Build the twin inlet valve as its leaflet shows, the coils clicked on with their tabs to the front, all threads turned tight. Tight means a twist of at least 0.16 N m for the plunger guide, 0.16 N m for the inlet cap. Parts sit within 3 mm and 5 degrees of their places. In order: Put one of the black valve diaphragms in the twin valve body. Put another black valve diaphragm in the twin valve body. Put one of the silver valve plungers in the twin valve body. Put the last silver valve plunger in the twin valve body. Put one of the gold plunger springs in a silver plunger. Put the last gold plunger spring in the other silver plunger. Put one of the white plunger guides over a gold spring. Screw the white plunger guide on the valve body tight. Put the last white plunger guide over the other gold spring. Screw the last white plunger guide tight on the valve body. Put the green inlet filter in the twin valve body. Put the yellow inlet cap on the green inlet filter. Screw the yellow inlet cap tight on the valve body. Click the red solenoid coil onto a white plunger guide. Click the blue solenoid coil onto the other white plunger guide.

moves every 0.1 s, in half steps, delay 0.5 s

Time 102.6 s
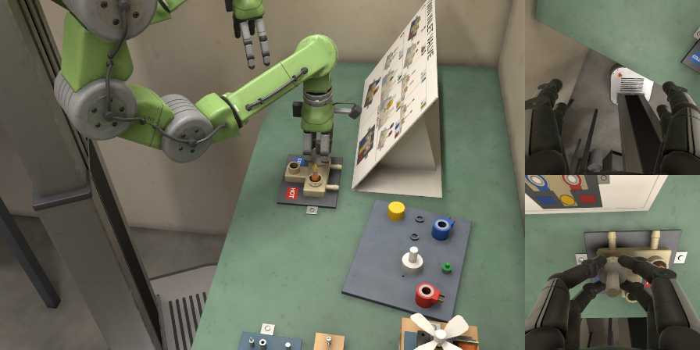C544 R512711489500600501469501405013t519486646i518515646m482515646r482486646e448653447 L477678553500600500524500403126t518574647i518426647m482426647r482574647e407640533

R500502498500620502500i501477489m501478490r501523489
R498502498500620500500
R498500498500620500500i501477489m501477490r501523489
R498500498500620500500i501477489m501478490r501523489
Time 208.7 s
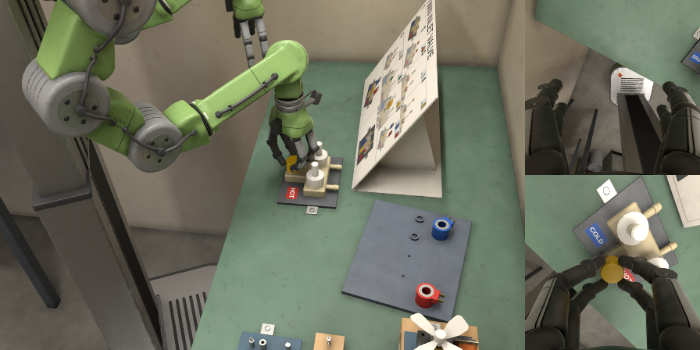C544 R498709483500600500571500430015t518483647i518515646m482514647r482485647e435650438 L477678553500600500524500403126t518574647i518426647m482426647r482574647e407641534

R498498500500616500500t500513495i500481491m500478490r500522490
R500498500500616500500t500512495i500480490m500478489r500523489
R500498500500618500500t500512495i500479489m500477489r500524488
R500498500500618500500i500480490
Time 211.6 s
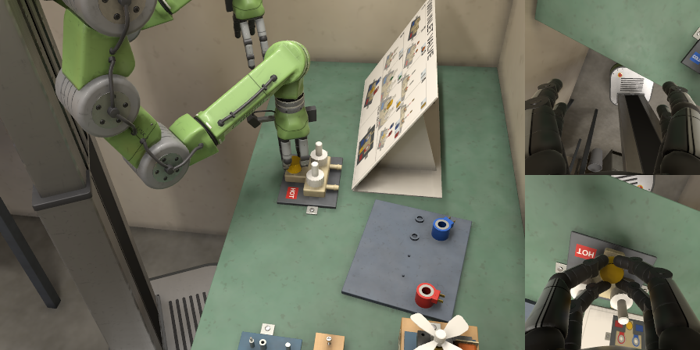C544 R498710484500600500488500599006t520488645i518509645m482512647r482490645e436661439 L477678553500600500524500403126t518574647i518426647m482426647r482574647e407641534

Rt499498501i500516504m500504501r500483503
R500494498i500518504r500482503
Ri500504501r500496501
Ri500497500m500499500r500503500
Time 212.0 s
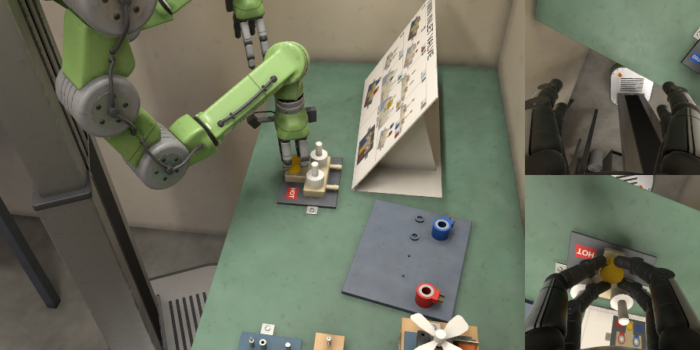C544 R498710484500600500488500599012t520482645i518510644m482516646r482490644e436661439 L477678553500600500524500403126t518574647i518426647m482426647r482574647e407641534

Ri500495499r500505500
Rr500504500
Ri500498500
hold
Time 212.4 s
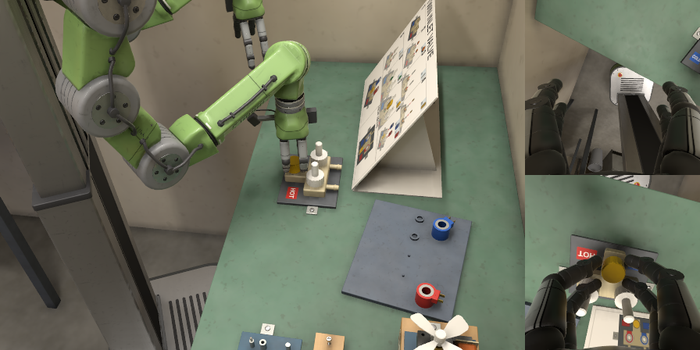C544 R498710483500600500499500600030t519480646i518526647m482521647r482474647e436661439 L477678553500600500524500403126t518574647i518426647m482426647r482574647e407641534

R498496500t500497500i500502500m500503500r500498500
R498478500
R501456494
R516440471500504500500m500501500
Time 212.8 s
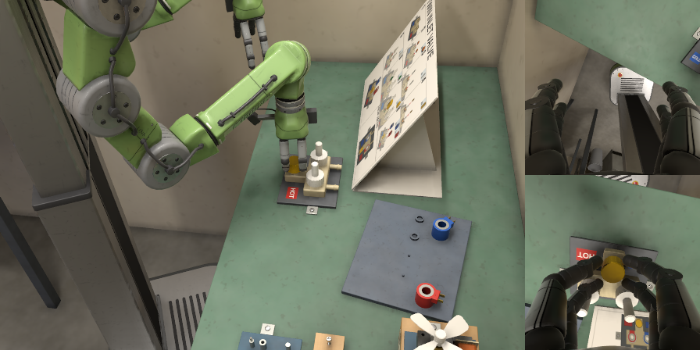C544 R498710483500600500501500600025t519480646i518521647m482520647r482479647e436662439 L477678553500600500524500403126t518574647i518426647m482426647r482574647e407641534

R532440444500510500500
R550462417500514500500
R561486399500518500500
R566498391498520500500
R567500386498518500500
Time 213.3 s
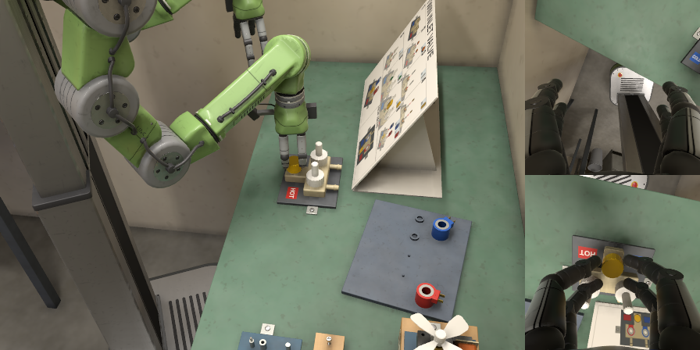C544 R498704482500600500501500600029t519477646i518523647m482523647r482477647e437659440 L477678553500600500524500403126t518574647i518426647m482426647r482574647e407641534

R570500388498518500500
R568500388498520498500
R566500389498520498500
R568500388498518498500
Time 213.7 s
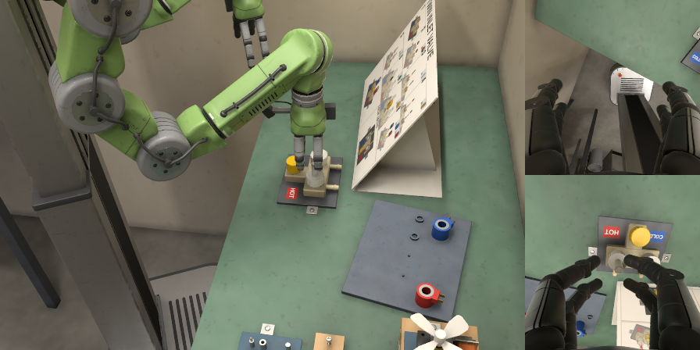C544 R510697464500600501513499599030t519477646i518523647m482523647r482477647e441657441 L477678553500600500524500403126t518574647i518426647m482426647r482574647e407641534

R568500388498518498500
R568498388498520498500
R568498388498520498500
R566500391498518498500
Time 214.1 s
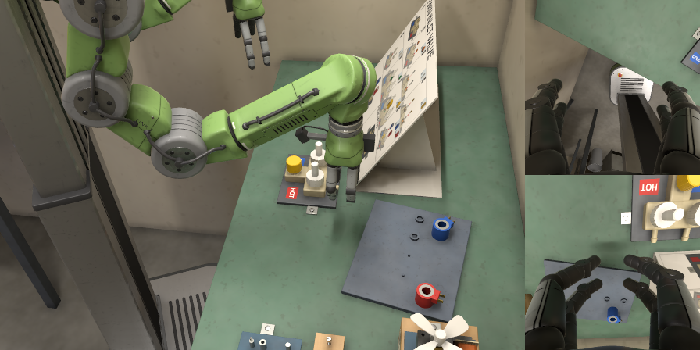C544 R524697441499600501527499596030t519477646i518523647m482523647r482477647e453656439 L477678553500600500524500403126t518574647i518426647m482426647r482574647e407642534

R559514400498516498500
R550532415498514498500
R531546449498510498500
R511548482
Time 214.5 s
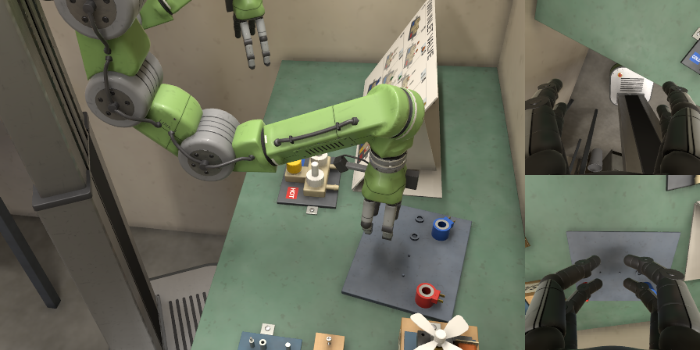C544 R537697420499600501538499592030t519477646i518523647m482523647r482477647e464653434 L477678553500600500524500403126t518574647i518426647m482426647r482574647e407642534

R500532500
hold
hold
R498498502500500498500
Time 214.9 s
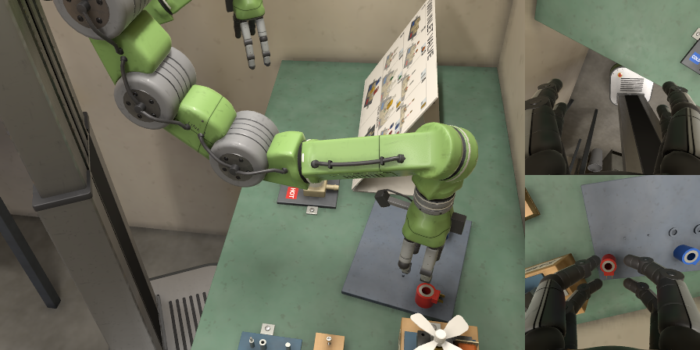C544 R551702398499600501550500587030t519477646i518523647m482523647r482477647e480648423 L477678553500600500524500403126t518574647i518426647m482426647r482574647e407641534

hold
R500502500e502516500
R500520500500494500500e502516500
R498538500500490500500
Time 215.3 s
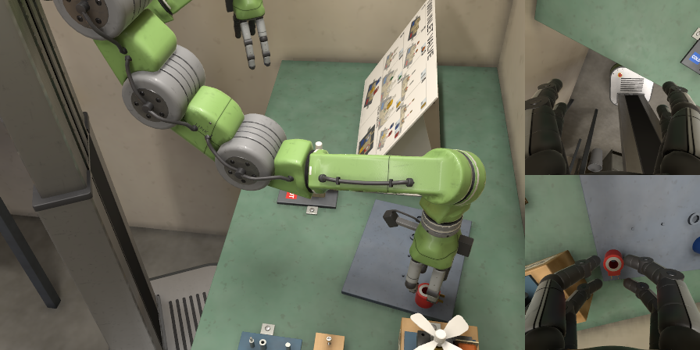C544 R552708397499600500551500586030t519477646i518523647m482523647r482477647e480649423 L477678553500600500524500403126t518574647i518426647m482426647r482574647e407641534

R498538500500492500500
R496534503
R498518502
hold
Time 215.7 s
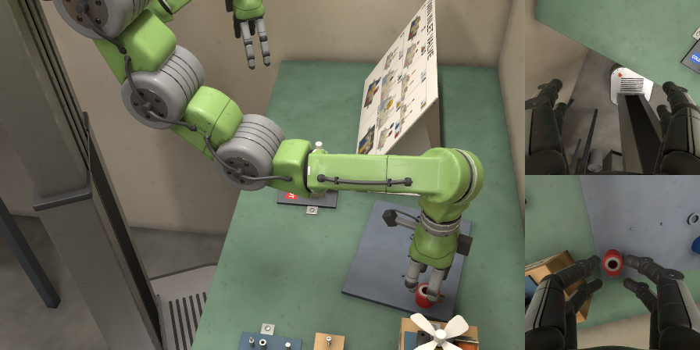C544 R552708397500600500550500586030t519477646i518523647m482523647r482477647e480652423 L477678553500600500524500403126t518574647i518426647m482426647r482574647e407642534

hold
hold
hold
hold
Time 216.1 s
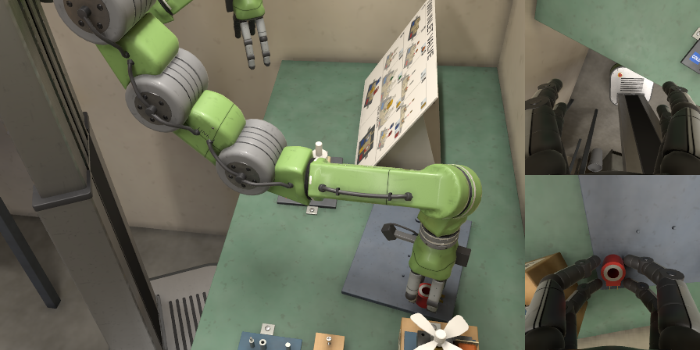C544 R552716397499600500546500589030t519477646i518523647m482523647r482477647e480652423 L477678553500600500524500403126t518574647i518426647m482426647r482574647e407642534

hold
R498496502
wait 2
R496498501
Rt500502500i500497500m500497500r500504500
Rt500508500i500492500m500491500r500506500
Rt500510500i500493500m500495500
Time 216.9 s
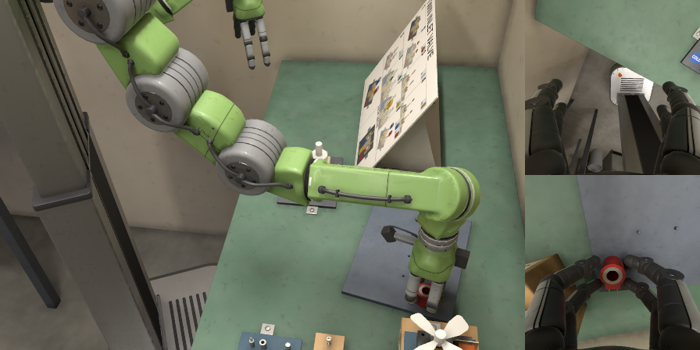C544 R552716397500600500546500589030t519477646i518523647m482523647r482477647e480652423 L477678553500600500524500403126t518574647i518426647m482426647r482574647e407642534

Rt500504500m500495500r500506500
Rt500501500m500498499r500502499
Rt500510495i500484493m500481492r500518492
Rt500521489i500469483m500467482r500532482
Rm500467482r500533482
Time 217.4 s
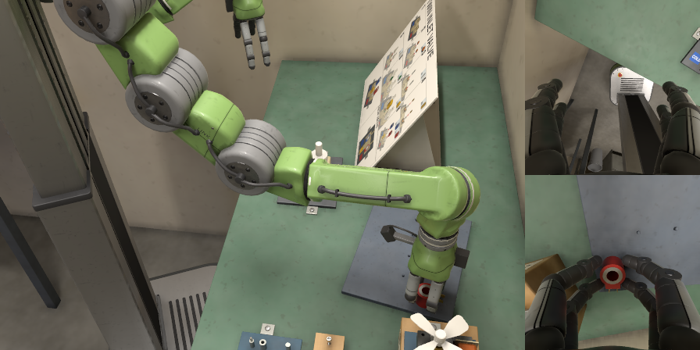C544 R552716397500600500546500589021t519482646i518519647m482519647r482481647e480652423 L477678553500600500524500403126t518574647i518426647m482426647r482574647e407642534

Rt500515493i500478489m500469484r500531484
Rt499512494i500479488m500470485
Ri500478488
hold
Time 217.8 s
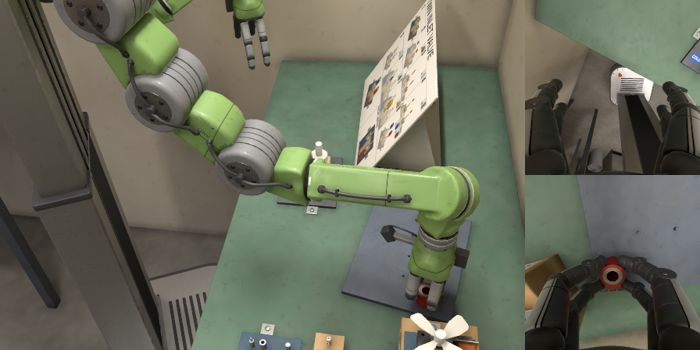C544 R552716397500600500546500589009t519488645i518512645m482516646r482483646e480652423 L477678553500600500524500403126t518574647i518426647m482426647r482574647e407642534

Ri500479489
R498494500
R498476500
R498452502
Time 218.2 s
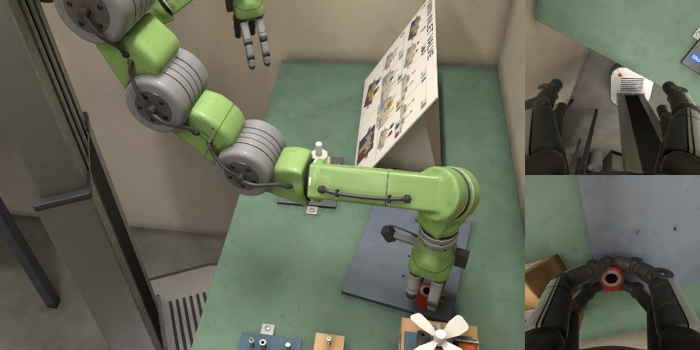C544 R552716397500600500546500589000t520494642i518508643m482515646r482484646e480652423 L477678553500600500524500403126t518574647i518426647m482426647r482574647e407642534

R496428503
R495412507500494500500t499511494i500477487m500469483r500532483
R484416527500466500500t499512493i500476486m500468482r500534482
R469434551500434500500r500533482
R458462569500414502500
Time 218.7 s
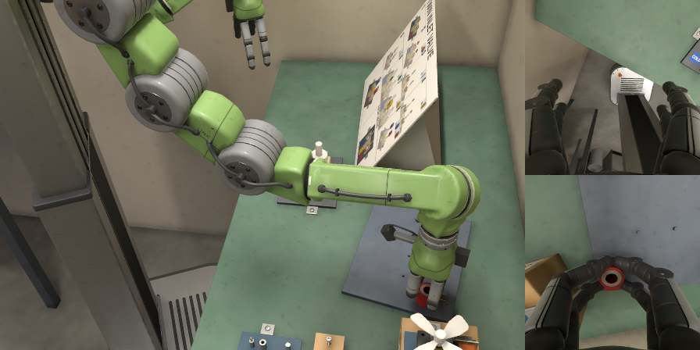C544 R552715397500600500546500589000t520494642i518508643m482515646r482484646e480652423 L477678553500600500524500403126t518574647i518426647m482426647r482574647e407642534

R455484578500404502500
R454498580500400502500
R454500580500398502500
R453500578500398502500
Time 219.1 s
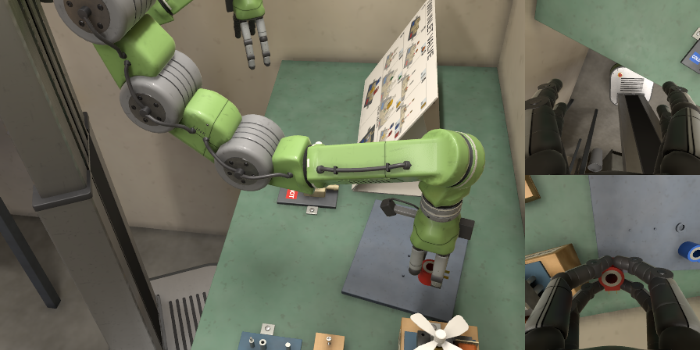C544 R551698399501600500537500593000t520494642i518508643m482515646r482484646e479650424 L477678553500600500524500403126t518574647i518426647m482426647r482574647e407642534

R453500576500400500500
R453500578502400500500
R453500578502400502500
R455500576500400502500
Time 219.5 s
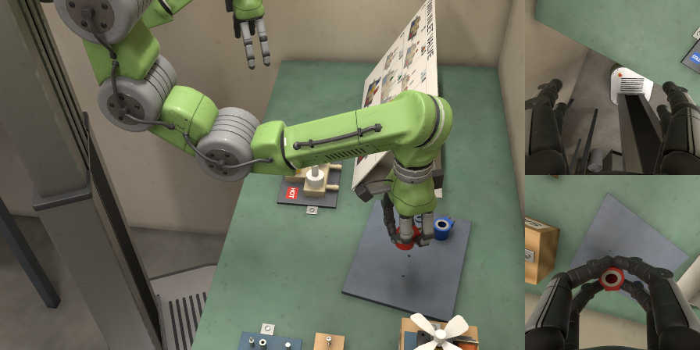C544 R542693414500600500471500596000t520494642i518508643m482515646r482483646e469651431 L477678553500600500524500403126t518574647i518426647m482426647r482574647e407642534

R455500576500400500500
R453500578502400500500
R453500576502400502500
R455498576500400502500
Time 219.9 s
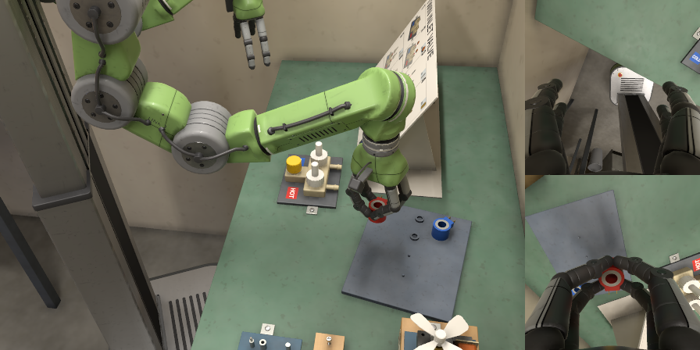C544 R533694431501600500414501551000t520494642i518508643m482515646r482483646e458651437 L477678553500600500524500403126t518574647i518426647m482426647r482574647e407642534

R455498576500402500500
R455500574502404500500
R458500569502408502500
R466500556502426502500
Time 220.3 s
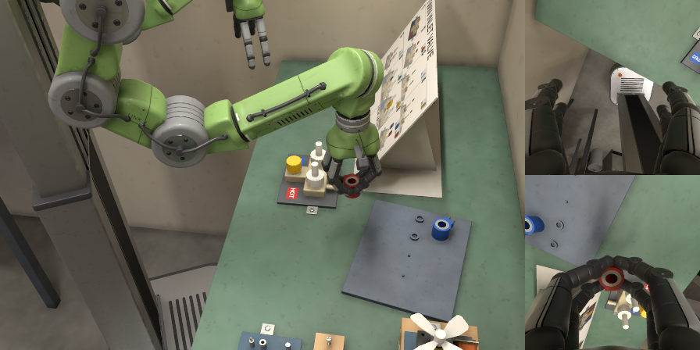C544 R522694450500600500405500470000t520494642i518508643m482515646r482483646e446649441 L477678553500600500524500403126t518574647i518426647m482426647r482574647e407642534

R476498540502448500500
R487498520502472500500
hold
hold
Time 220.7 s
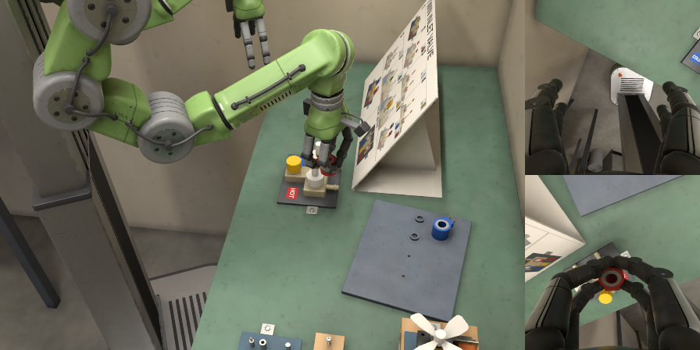C544 R514694464500600499441500419000t520494642i518508643m482515646r482483646e442647441 L477678553500600500524500403126t518574647i518426647m482426647r482574647e407642534

hold
hold
hold
Re498494500
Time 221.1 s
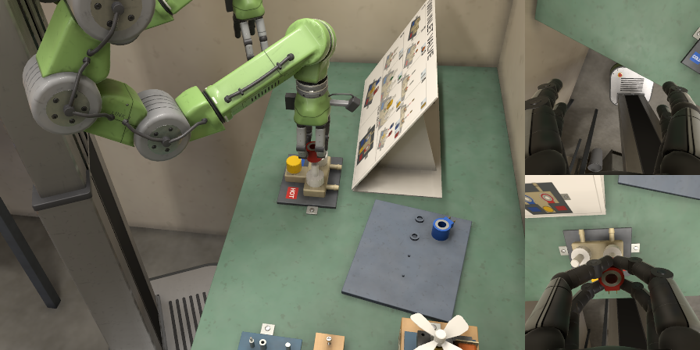C544 R508694473500600500480500402000t520494642i518508643m482515646r482483646e440646441 L477678553500600500524500403126t518574647i518426647m482426647r482574647e407642534

R498500498
hold
hold
hold
R500504498499504504500
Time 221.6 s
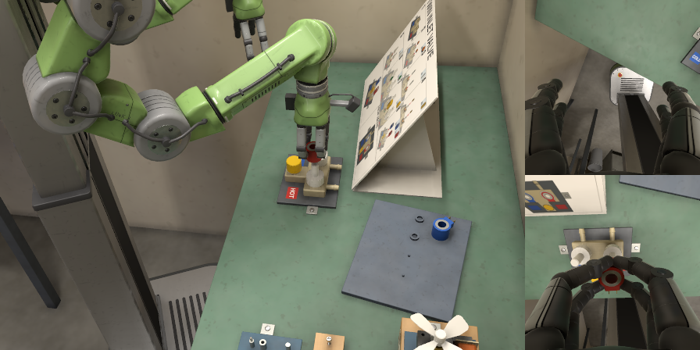C544 R508694473500600500479500402000t520494642i518508643m482515646r482483646e440646441 L477678553500600500524500403126t518574647i518426647m482426647r482574647e407642534

R502512498497506509500
R504516497499506506500
R502516498499504504500
R498516498
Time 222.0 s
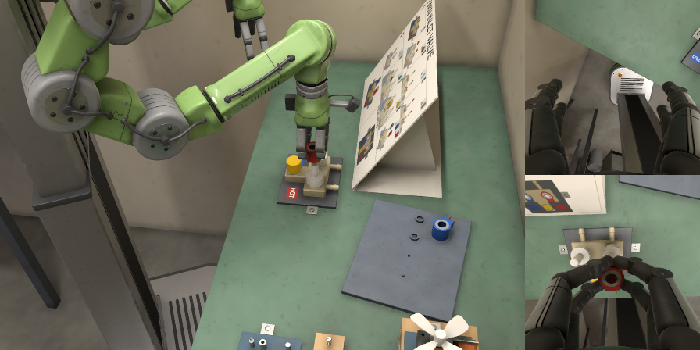C544 R508694473500600500479500402000t520494642i518508643m482515646r482483646e440645441 L477678553500600500524500403126t518574647i518426647m482426647r482574647e407642534

R498512500
R498506500
hold
hold
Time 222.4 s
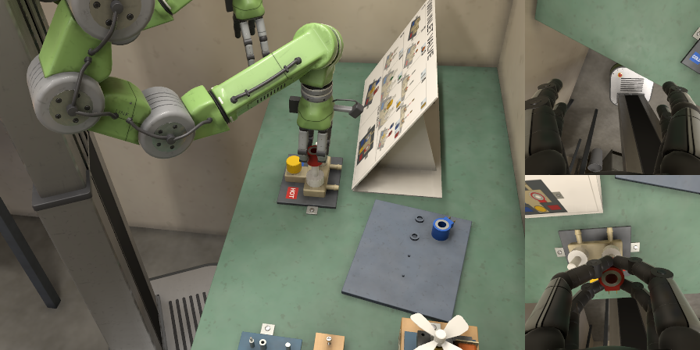C544 R509697472495600499475498403000t520494642i518508643m482515646r482483646e442645442 L477678553500600500524500403126t518574647i518426647m482426647r482574647e407642534

R498518498
R498536498
R498536500
R500526500
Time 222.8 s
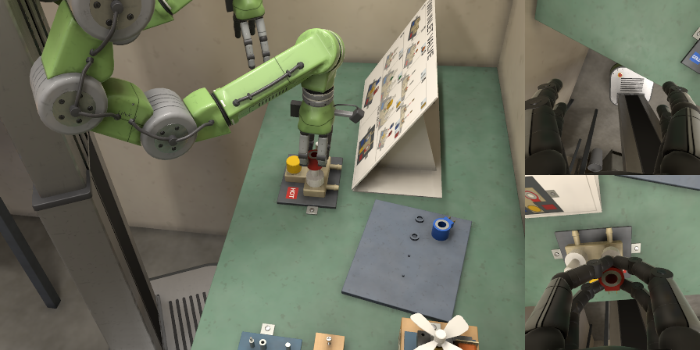C544 R509699472495600499475497403000t520495642i518508643m482515646r482483646e443646442 L477678553500600500524500403126t518574647i518426647m482426647r482574647e407642534

R498522498
R498524498
R498530498r500534482
R498536498t499512493i500475485m500466481r500535481
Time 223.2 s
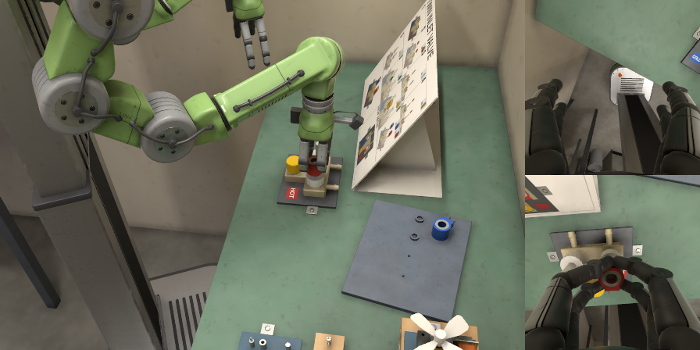C544 R509705472494600499475497403000t520495642i518508643m482515646r482483646e442649442 L477678553500600500524500403126t518574647i518426647m482426647r482574647e407642534

R498538498t499513493i500473484m500464480r500537480
Rt499514492i500472482m500463478r500538478
Rt499515491i500470481m500460476r500539477
hold
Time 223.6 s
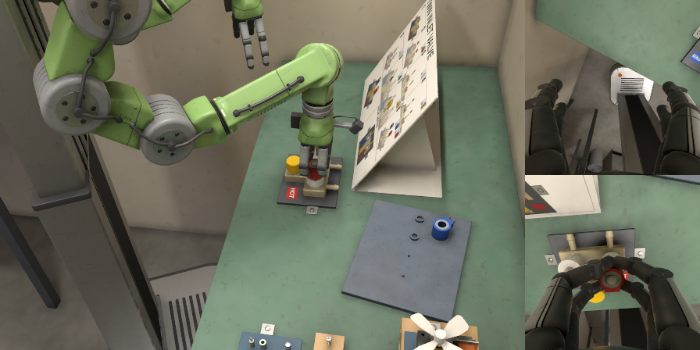C544 R509706472496600499475498403000t519496641i518507642m482515645r482484645e442650442 L476678553500600500524500403126t518574647i518426647m482426647r482574647e407642534

R497530496i500469480r500539477
R497522496t499515491
R497512496m500459475r500540477
R497502496
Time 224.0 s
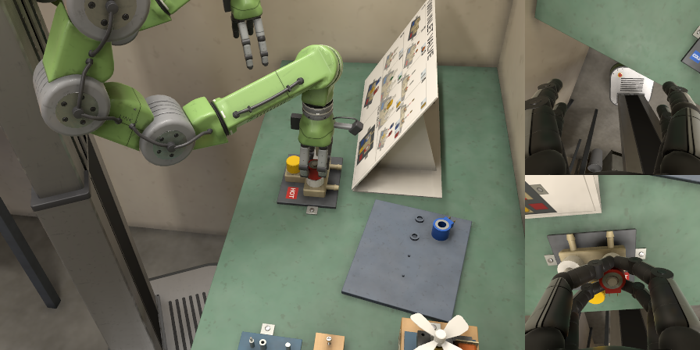C544 R509707473496600499475498403000t519497641i518507642m482516645r482485644e443650442 L476678553500600500524500403126t518574647i518426647m482426647r482574647e407642534

R498494498
R498494498i500470480m500460476r500540476
Rt499515491i500471481m500461476r500539477
Rt499514492i500472482m500462477r500538478
Rt499513492i500473483m500463478r500538479
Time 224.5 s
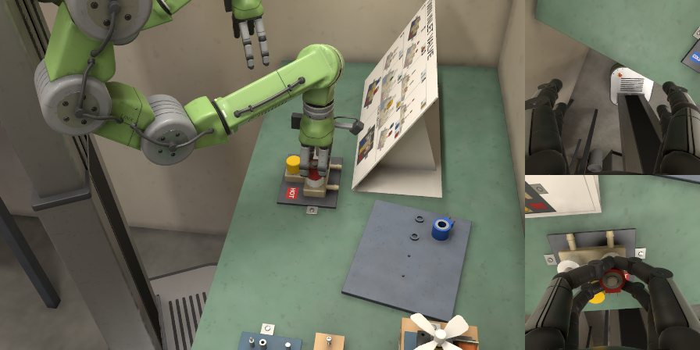C544 R509707472495600499476498403000t519496641i518507642m482515645r482484645e442650442 L477678553500600500524500403126t518574647i518426647m482426647r482574647e407642534

Rt499513492i500474483m500464479r500537479
Rt499506497i500483490m500473487r500528487
Rt499493502i500500499m500491496r500510496
Rt499484505i500514503m500505501r500496501
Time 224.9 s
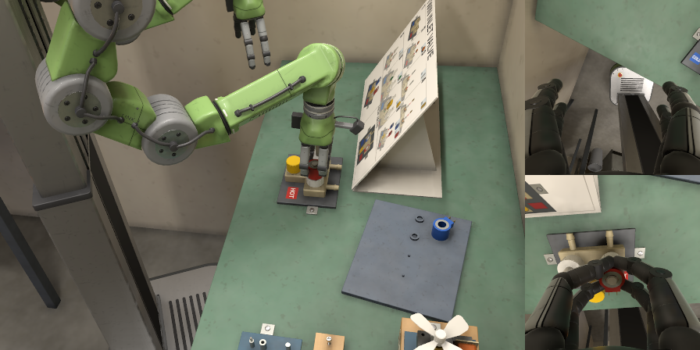C544 R509706472494600499476498403000t519496641i518506643m482515645r482484645e442649442 L477678553500600500524500403126t518574647i518426647m482426647r482574647e407642534

Rt499482505i500516504m500507501r500494501
Rt499482505i500517504m500508501r500494501
Rt500492502i500508502m500505501
Rt500499500i500502500m500502500r500499500
Rt500503499
Rm500499500r500501500
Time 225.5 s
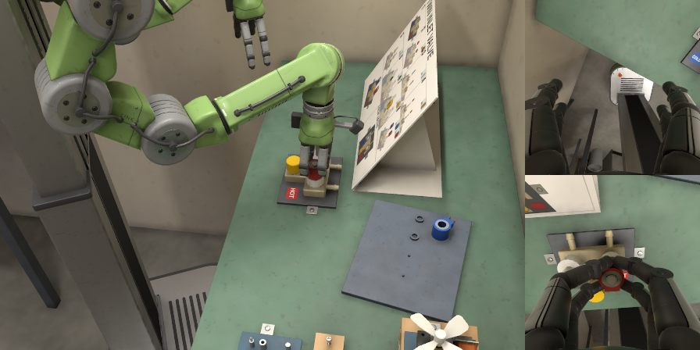C544 R509706472495600499475498403002t519491643i518509644m482516646r482482646e442649442 L477678553500600500524500403126t518574647i518426647m482426647r482574647e407642534

Ri500499500
hold
hold
R499476496500504500500t500499500i500501500m500501500r500499500
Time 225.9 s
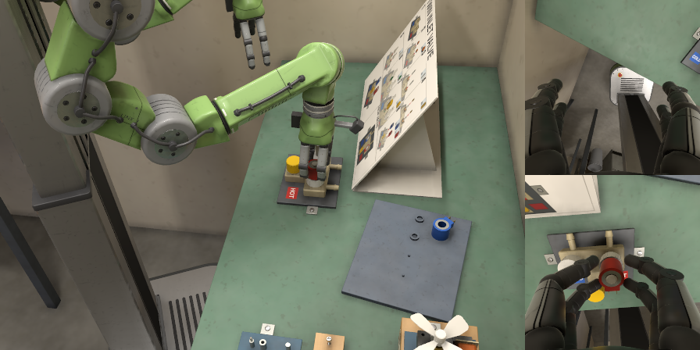C544 R509706472495600499475497403029t518478647i518523647m482523647r482477646e442649442 L477678553500600500524500403126t518574647i518426647m482426647r482574647e407642534

R509454491500512500500i500501500
R534454470502544500500
R559466450500576498500
R575482438500596498500
R581494433498602498500
R583500433498602498500
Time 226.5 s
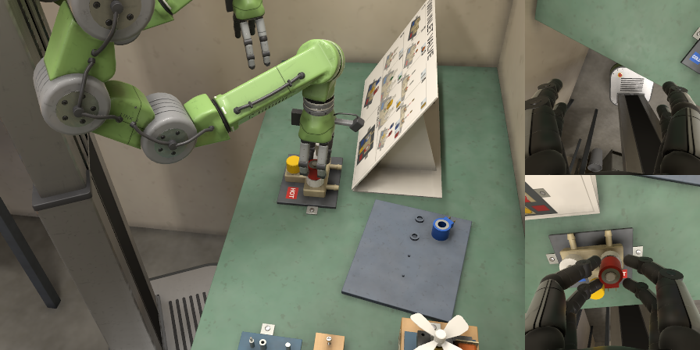C544 R510701471495600499471498404030t518477646i518523647m482523647r482477647e443648442 L477678553500600500524500403126t518574647i518426647m482426647r482574647e407642534

R585500436497602496500
R590500442497604496500
R594498443495604497500
R599498444496602499500
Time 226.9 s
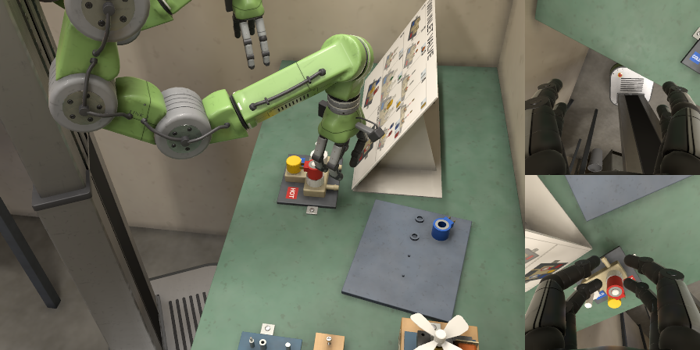C544 R525697459496600502419498441030t518477646i518523647m482523647r482477647e453648443 L477678553500600500524500403126t518574647i518426647m482426647r482574647e407642534

R599502448496602499500
R596514453496596499500
R585530459496584499500
R553544474497554496500
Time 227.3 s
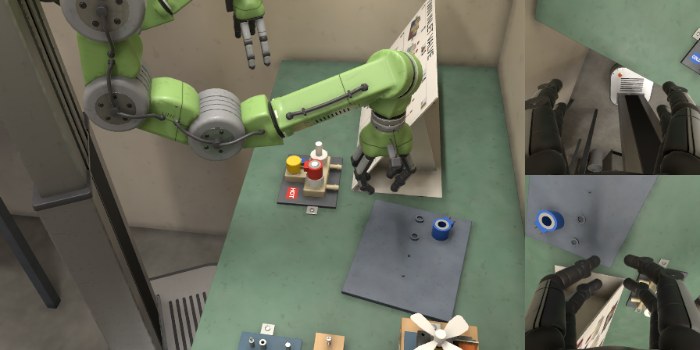C544 R542697448498600503400498504030t518477646i518523647m482523647r482477647e465649442 L477678553500600500524500403126t518574647i518426647m482426647r482574647e407642534

R519550491499522496500
R500534502
R497512505500500498500
R496500503
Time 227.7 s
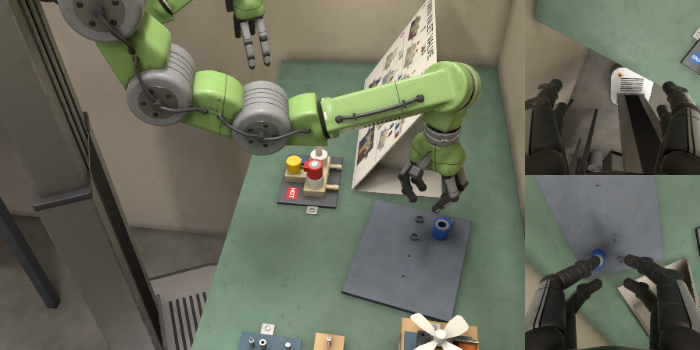C544 R563699437499600500428499569030t518477646i518523647m482523647r482477647e485644439 L477678553500600500524500403126t518574647i518426647m482426647r482574647e407642534

hold
hold
hold
R498520500500506498500
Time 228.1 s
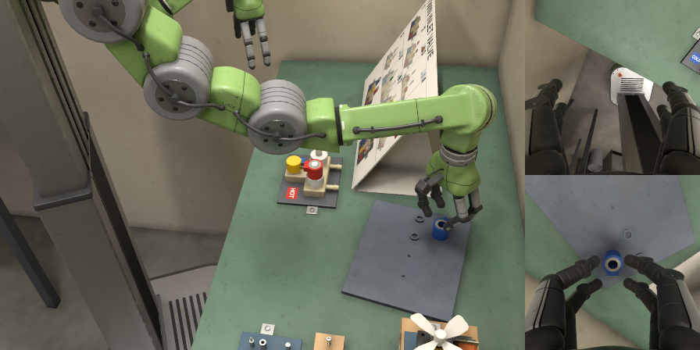C544 R568707435499600500441499581030t518477646i518523647m482523647r482477647e491643437 L477678553500600500524500403126t518574647i518426647m482426647r482574647e407642534

R498540500500510498500
R498542500500508500500
R500530500
R498518500
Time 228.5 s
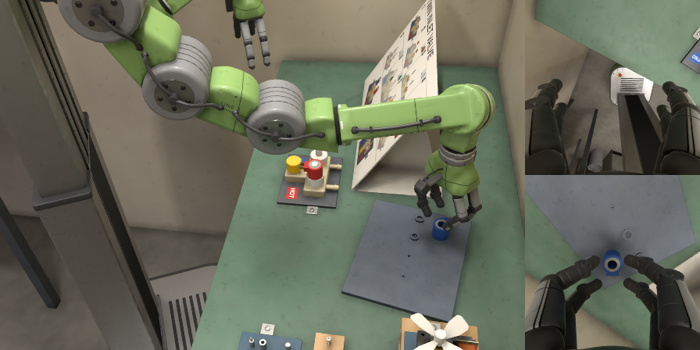C544 R568708435500600500441500581030t518477646i518523647m482523647r482477647e491644437 L477678553500600500524500403126t518574647i518426647m482426647r482574647e407642534

hold
hold
hold
hold
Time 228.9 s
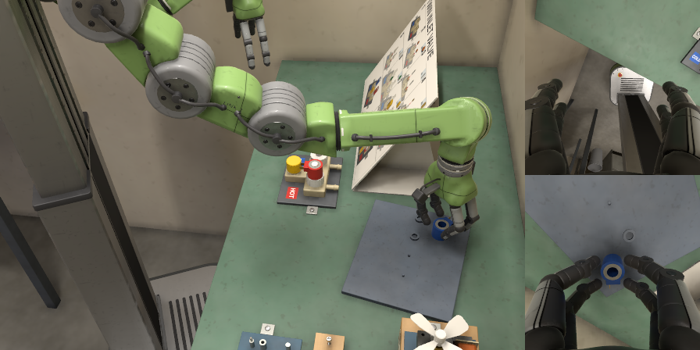C544 R568716435500600500445500584030t518477646i518523647m482523647r482477647e491644437 L477678553500600500524500403126t518574647i518426647m482426647r482574647e407642534

Rt500502500i500497500m500497500r500503500
Rt500508500i500495500m500494500r500508500
Rt500510500i500495500r500510500
Rt500505500i500494500m500494500r500505500
